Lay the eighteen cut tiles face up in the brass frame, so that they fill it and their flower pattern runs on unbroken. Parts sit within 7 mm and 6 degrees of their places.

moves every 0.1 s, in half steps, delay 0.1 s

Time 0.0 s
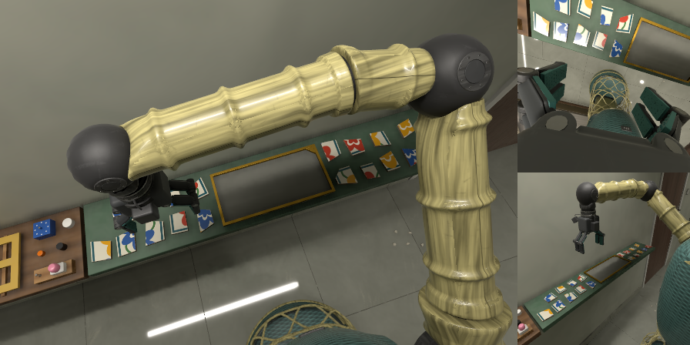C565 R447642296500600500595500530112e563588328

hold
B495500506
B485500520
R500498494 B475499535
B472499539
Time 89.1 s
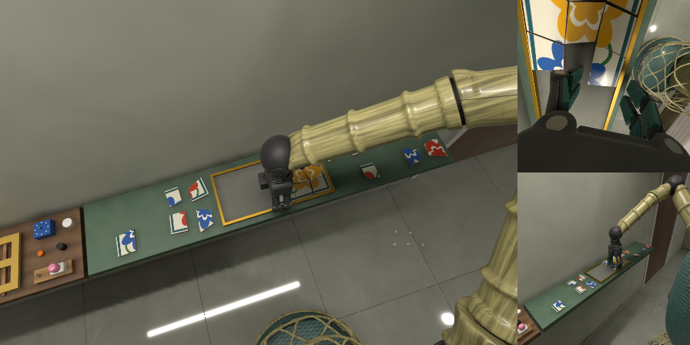C565 R503701326500600500521500402076e607581317

R405482468500514500500
R404490470500514500500e400480492
R404498470500514500500
R402500470501512503500
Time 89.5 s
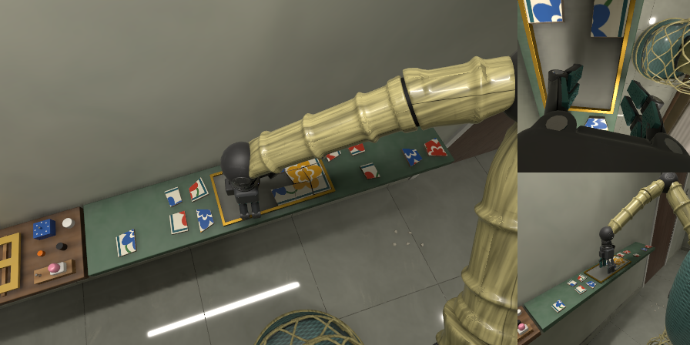C565 R480698319501600500510500400076e582576315

R404500470501512503500
R408502472499512502500
R413508471499512502500e411504486
R427512477500510500500
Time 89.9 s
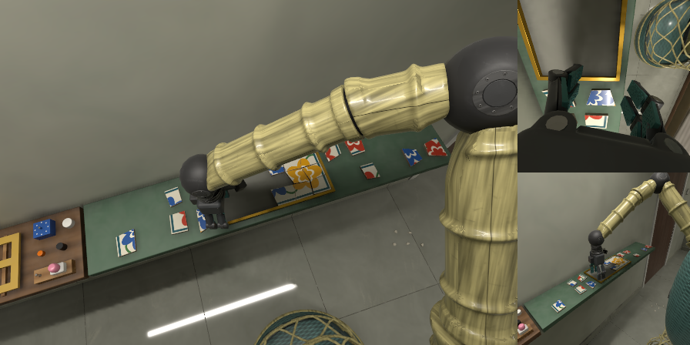C565 R460699312500600500501500400076e562576313

R447512482502508501500
R471510491
R488508498499502502500
R496504499
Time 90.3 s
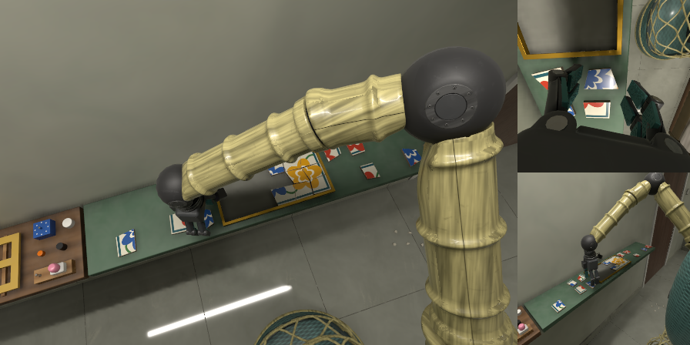C565 R452701310501600500497500400076e554577311

hold
hold
hold
R500510500
R500520500
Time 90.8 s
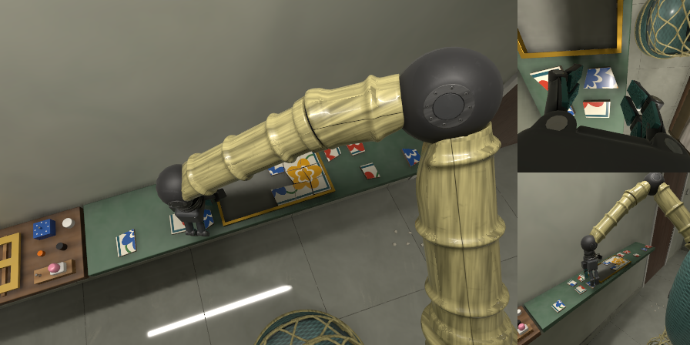C565 R452702310500600500497500400076e553578312

R500526500
R500526500
R500522500
R500518500
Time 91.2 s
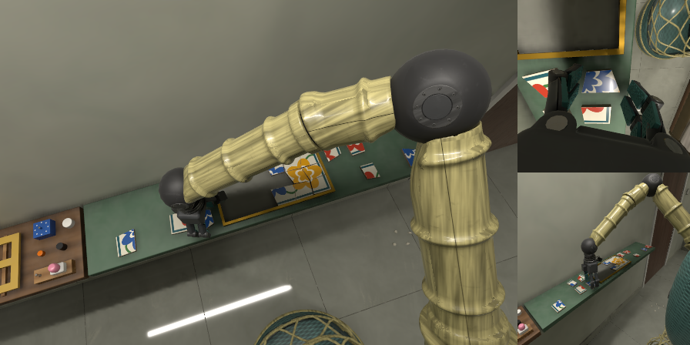C565 R452707310500600500497500400076e551580313

R500510500
R500504500
hold
R500500500500500500488
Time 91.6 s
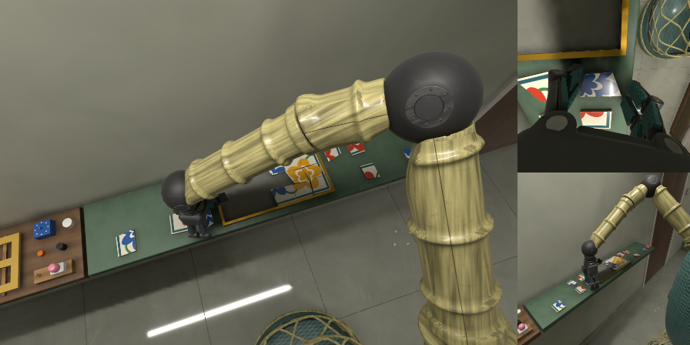C565 R452709310500600500497500400076e551581313

hold
hold
hold
R500496500
R500490500500500500496
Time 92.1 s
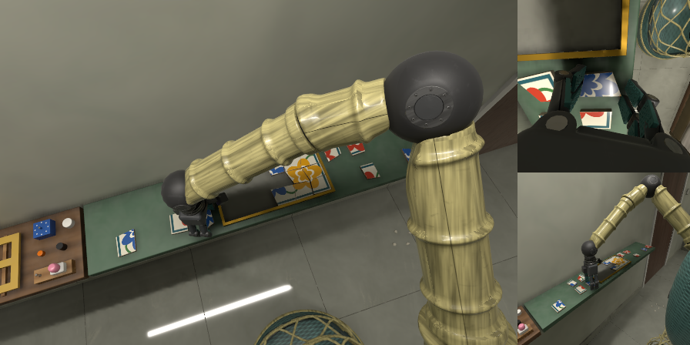C565 R452709310500600500497500400067e551581313

R498482499
R501474498
R501476498
hold
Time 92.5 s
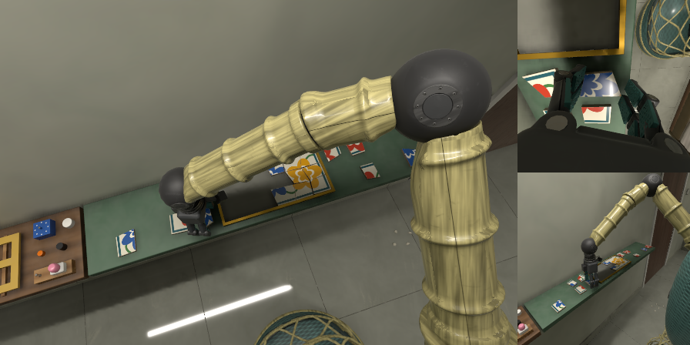C565 R452704310500600500497500400067e553579313

hold
hold
hold
hold
hold
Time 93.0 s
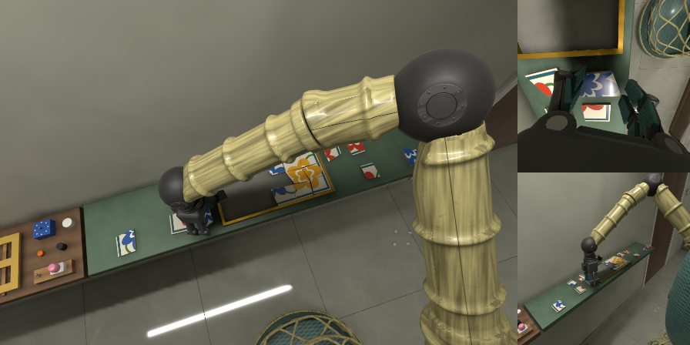C565 R452704310500600500497500400067e553579313

hold
R504492501500496500500e505492493
R511486504500490500500e518492498
R531480514500476500500
R552480526500462500500
R564484535500452500500
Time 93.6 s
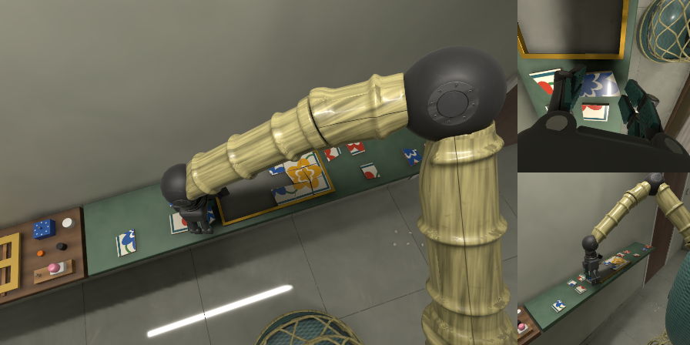C565 R457701312500600500510500400067e562579315

R569488537500448500500
R569494537500446500500
R570498535501446498500e582526527
R570500535501446498500e580526522
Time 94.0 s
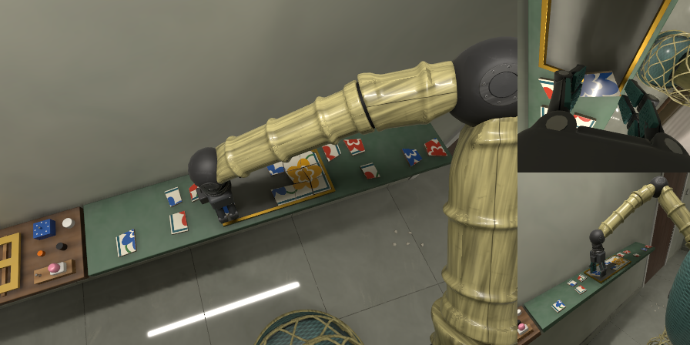C565 R472699320499600500547500412067e581585322

R568500534501446498500e580530520
R569500537501446498500e583532519
R569500537499446497500e582534516
R570500535499446497500e581534511
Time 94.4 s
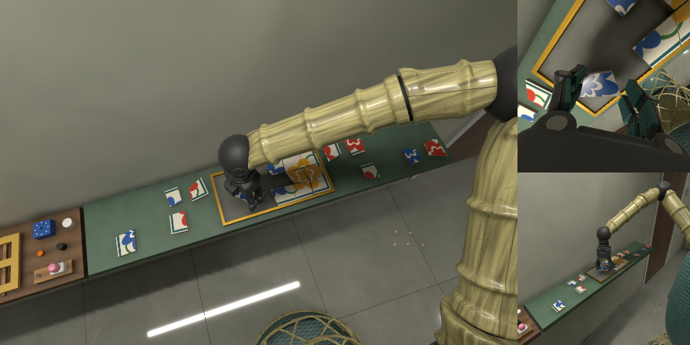C565 R487699328500600500578500438067e599592327

R568500534500446500500e583534508
R568504536500446500500
R565508533501450498500
R551514528501460498500
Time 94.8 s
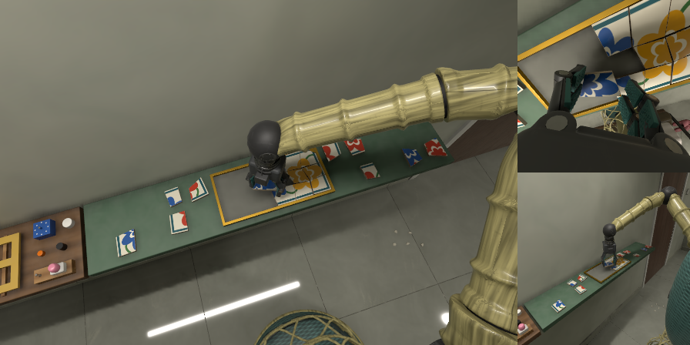C565 R500699335499600500595500469067e613598328

R537516520501470498500
R520514510501482498500
R509508504500492500500
R502504501
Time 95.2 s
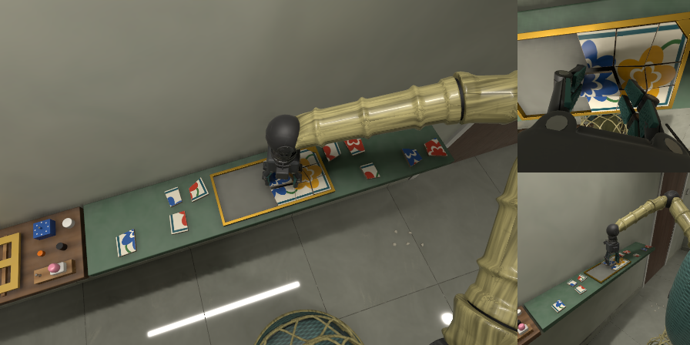C565 R509703339500600500600500493067e622604329

hold
hold
hold
hold
R500502500
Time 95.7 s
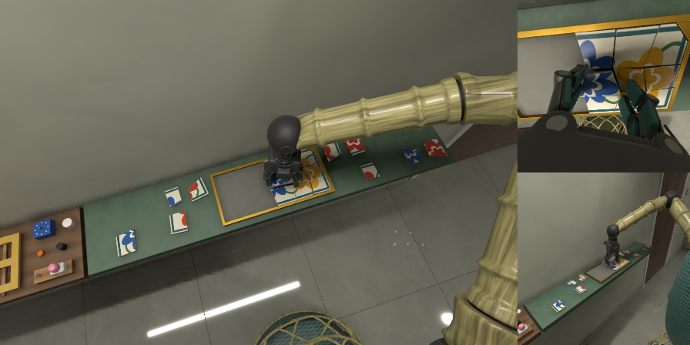C565 R509703340500600500600500493067e622604329

R500508500
R498510499
R499510497
R501508498
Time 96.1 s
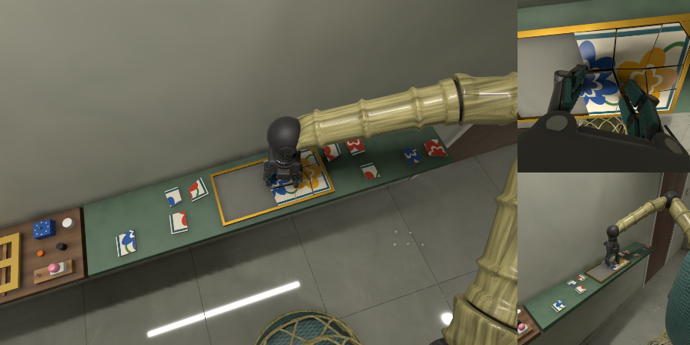C565 R509705340500600500600500493067e621605329

R500508500
R500506500
R500504500
hold
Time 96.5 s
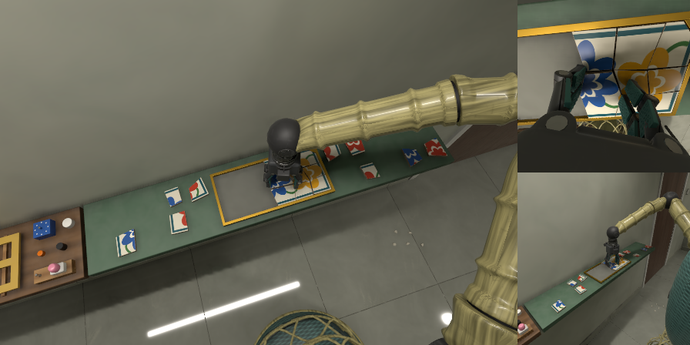C565 R509706340500600500600500493067e621605330

R500500500
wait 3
R501500498500500500514
R500500500500500500503
R496492499
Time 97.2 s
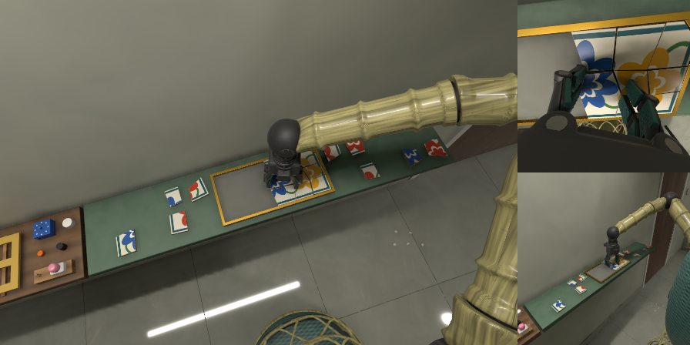C565 R509707340500600500600500493077e621605330

R491482495
R471472487501496498486
R443468474501492498500
R420472468500490500500
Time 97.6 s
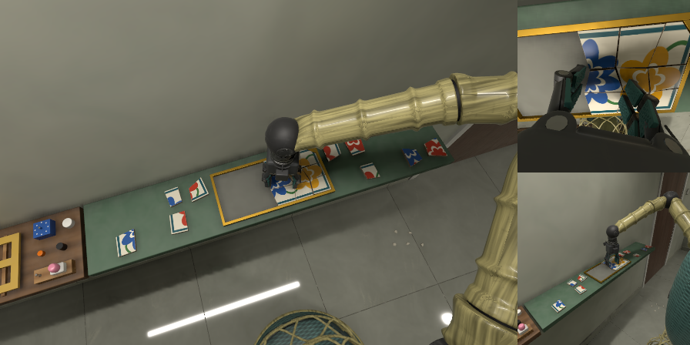C565 R505702338501600500600499495056e616602330

R410478462500488500500
R408486461500488500500
R406492460499488502500
R406498460499488502500
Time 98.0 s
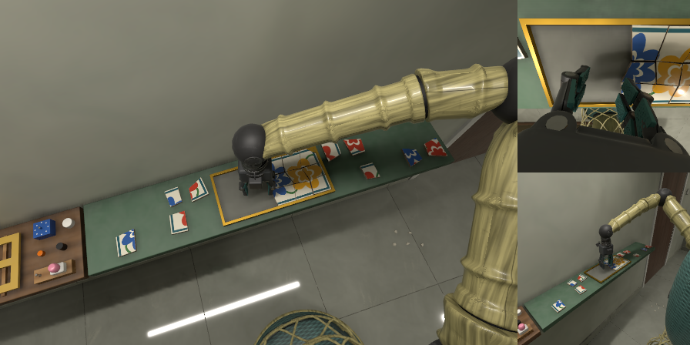C565 R486698330501600500600499504056e596599331

R408500461499488502500
R406500460500488500500
R406500460502488501500
R407500458501488503500e407500492
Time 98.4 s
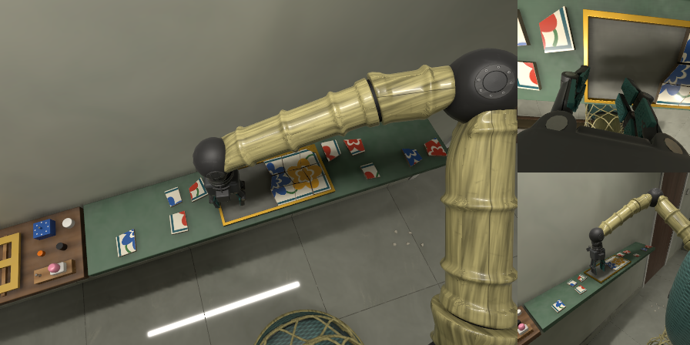C565 R466698321501600500599499513056e575598332

R408500461499486502500e410502489
R408500461499486502500
R410504462499488502500
R423508467499490502500
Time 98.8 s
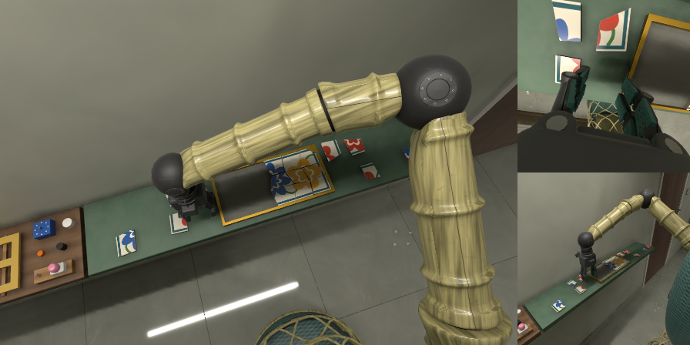C565 R446698312501600500597499522056e556600329

R439508475500492500500
R461508483
R480508490501498503500
R493504497501498503500
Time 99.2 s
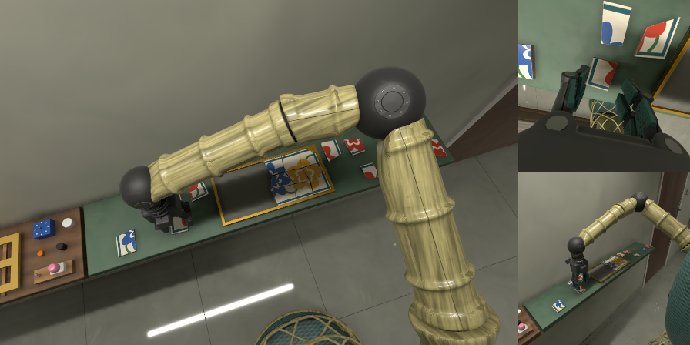C565 R434700307501600500596499527056e546602328

hold
hold
hold
hold
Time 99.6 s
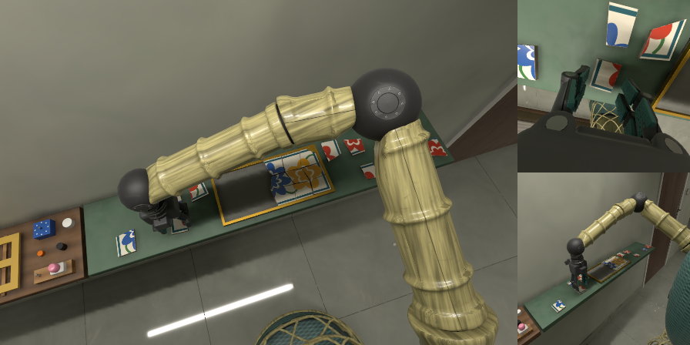C565 R434701307500600500596500528056e546603328

R500510500
R500520500
R500528500
R500528500
R501524498
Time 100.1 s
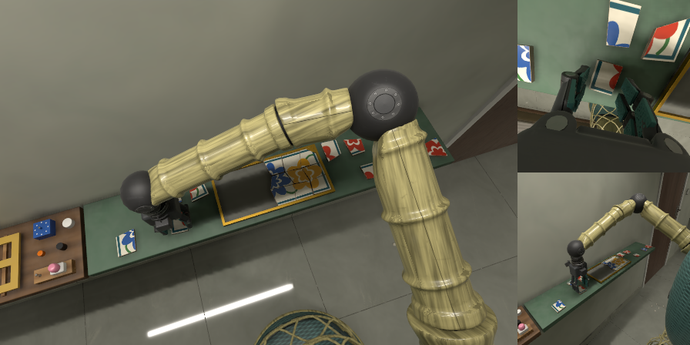C565 R434705307500600500596500528056e545605328

R500518500
R500510500
R500504500e497496497
hold
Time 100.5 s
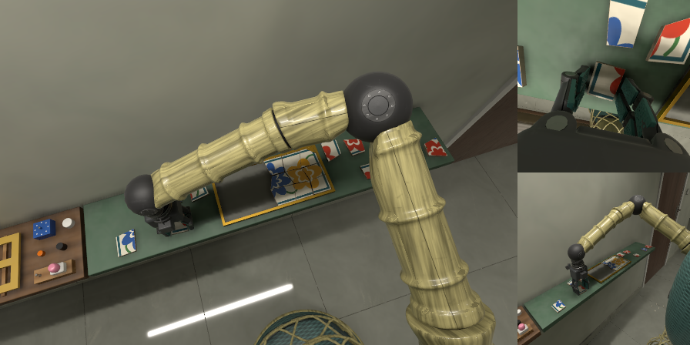C565 R434708307500600500596500528056e544606329

hold
hold
R500500500500500500486
hold
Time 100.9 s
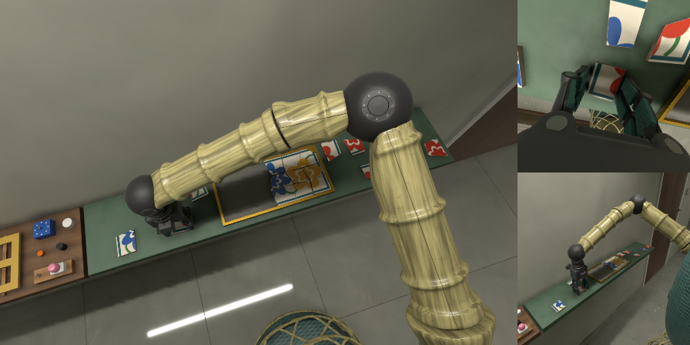C565 R434708307500600500596500528056e544605328

hold
hold
R500496500
R500490500500500500494
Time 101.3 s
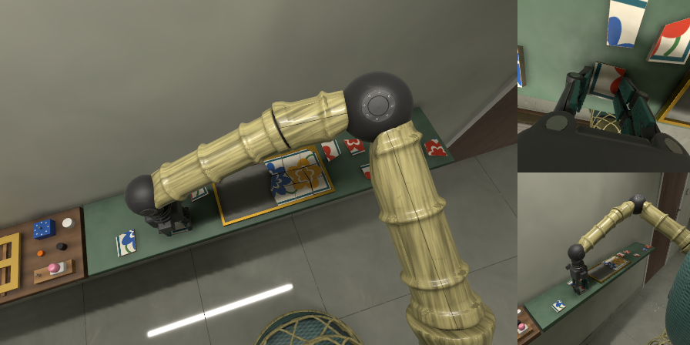C565 R434708307500600500596500528047e544605328

R500482500
R500474500
R500476500
hold
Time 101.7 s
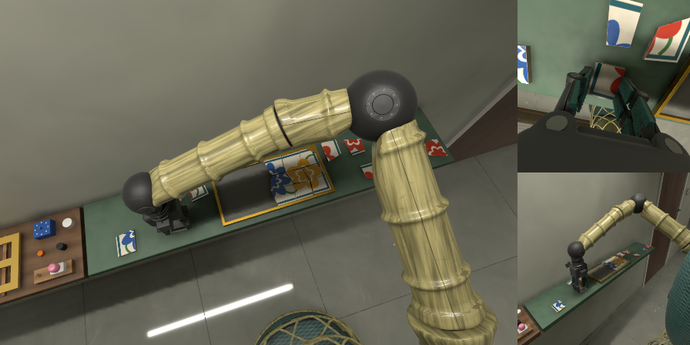C565 R434704307500600500596500528047e545604328

hold
R500500500
hold
R500494500500502500500
R503488503500506500500
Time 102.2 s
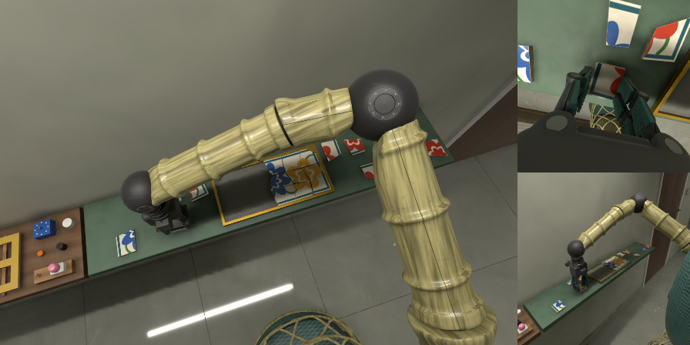C565 R434703307500600500596500528047e545603328

R511484511500516500500
R524480522500530500500
R533482532500544500500
R535486537500550500500
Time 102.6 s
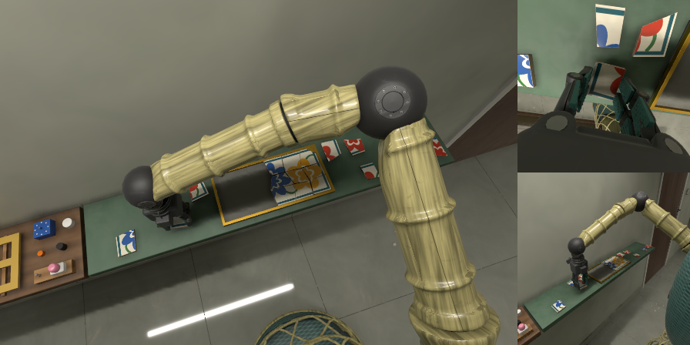C565 R437700311500600500599500511047e550600327

R536490539500552500500e535472492
R536496539500554500500
R538498540500554500500
R538498540500554500500
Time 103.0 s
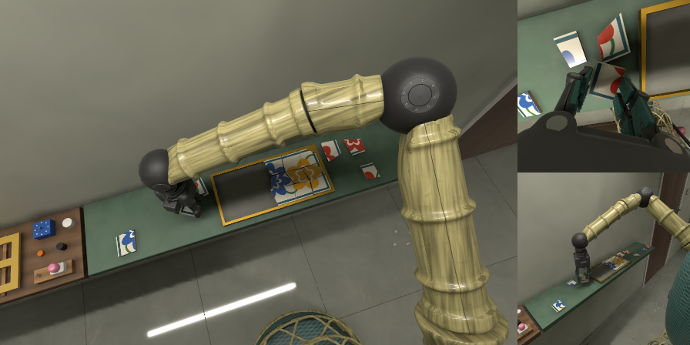C565 R445699319500600500596500472047e558595326

R538498540500552500500
R536498539501552498500
R536500539501554498500e523476490
R536500541500554500500e524474488
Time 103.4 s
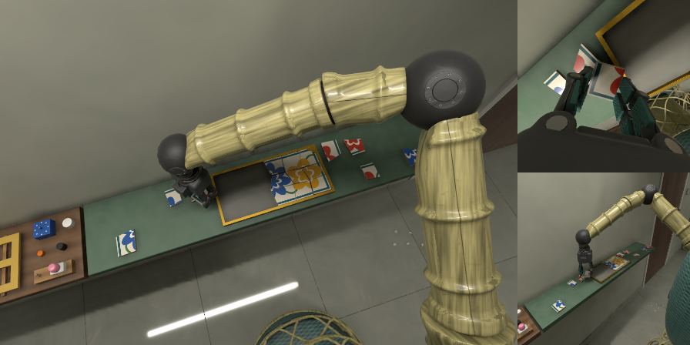C565 R453699328500600500577499437047e564591325

R536500539502552501500e525480490
R537506538500550500500e522484491
R532510534500544500500e515488493
R524514526501536498500
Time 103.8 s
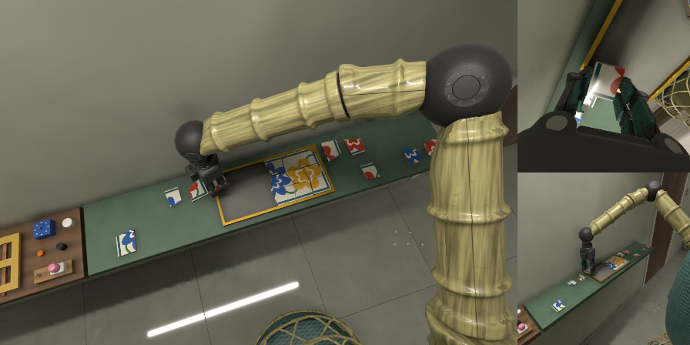C565 R461700337500600500548500412047e569587323

R515514516501524498500
R507510509500512500500
R503506503
R502502501502502501500
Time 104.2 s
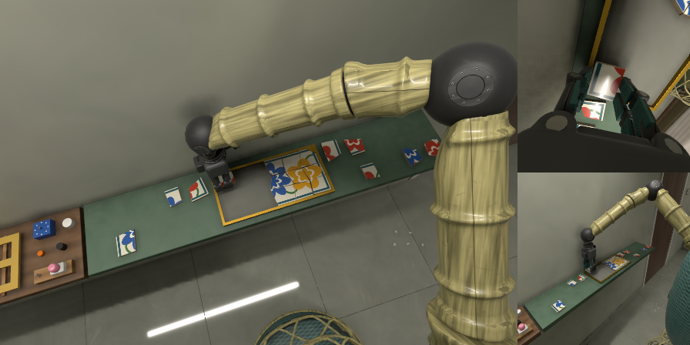C565 R464702340500600500534500406047e569587323

hold
R499500497500500500500
hold
R500502500
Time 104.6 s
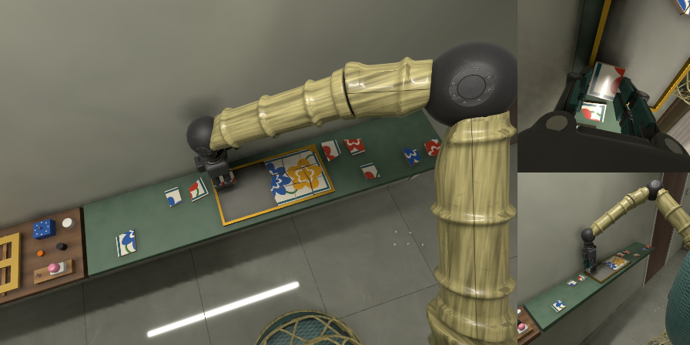C565 R464703340500600500533500406047e569587323

R500504500
R500508500
R500510500
R498510499
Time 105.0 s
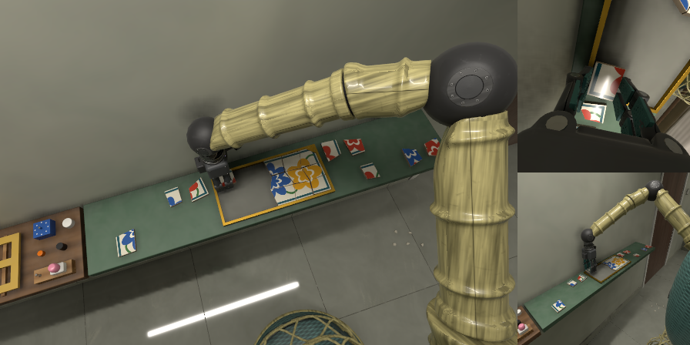C565 R464704340500600500533500406047e569588324

R498510499
R498508499
hold
R497502501
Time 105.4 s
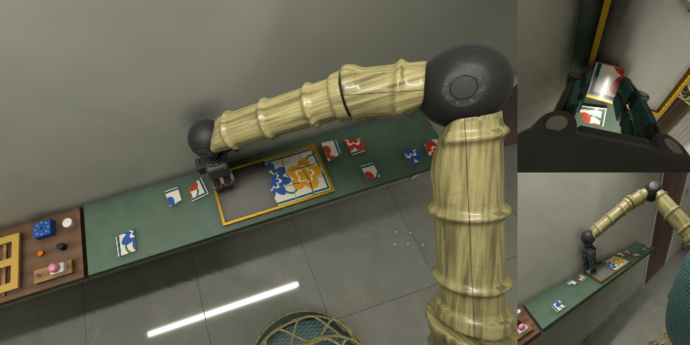C565 R464706340500600500533500406047e568588324

hold
hold
hold
R500498500500500500515
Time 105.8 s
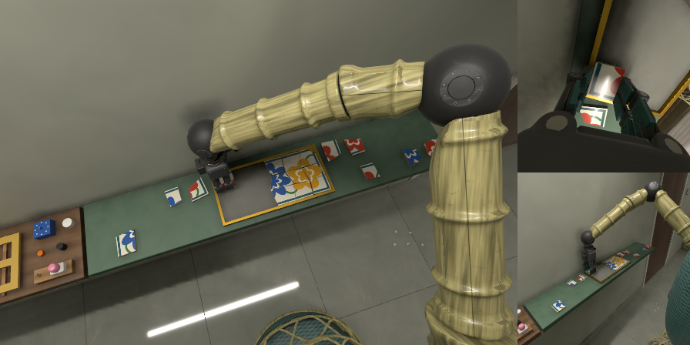C565 R464706340500600500533500406047e568589324

R500498500500500500503
R498498499
R498490499500496500500
R496478499500490500508
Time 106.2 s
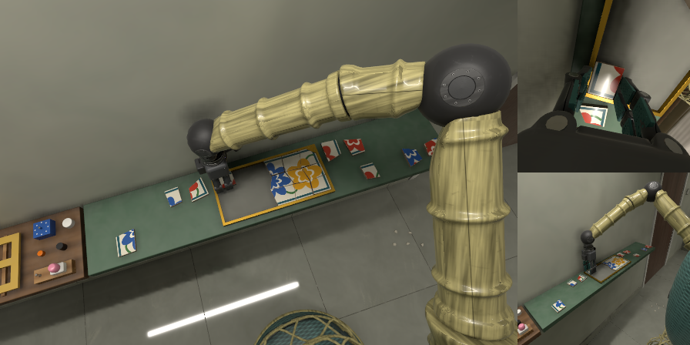C565 R463705340500600500534500406050e568589324

R491472495500476500500
R486472492500462500500
R479476492500452500500
R479482492501446498500e495514509
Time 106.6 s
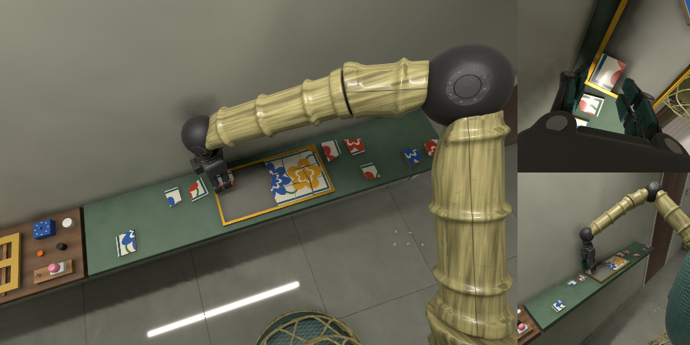C565 R461700339500600500553500415058e570589325

R478490490500446500500e490516509
R476498489500446500500
R478500492500446500500
R478500490500446500500
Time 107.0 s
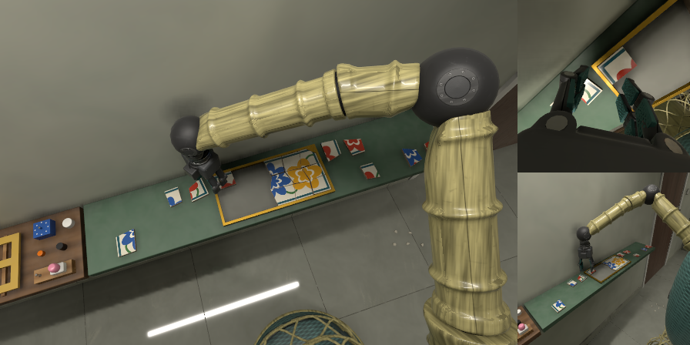C565 R456698337500600500582500443058e568593327

R478500490500446500500
R478500490500446500500
R478502490500446500500
R479502492500446500500e486520510
